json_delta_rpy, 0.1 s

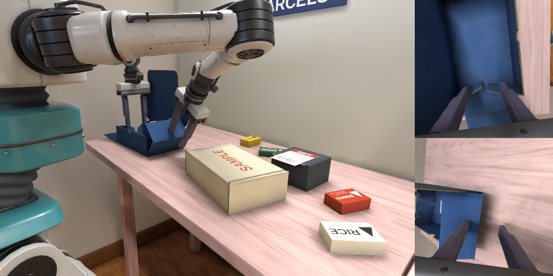R 452 -129 874, 12 53 -84, -19 -82 -54, 64. L 510 149 880, 2 0 -100, -98 22 -2, 65. Base. Camera -207 -701 1110, 80 54 -27, 56 -83 1

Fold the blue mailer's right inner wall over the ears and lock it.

{"right": {"position": {"x": 2.5, "y": 11.4, "z": 0.3}}, "left": {"grip": 0.52}}
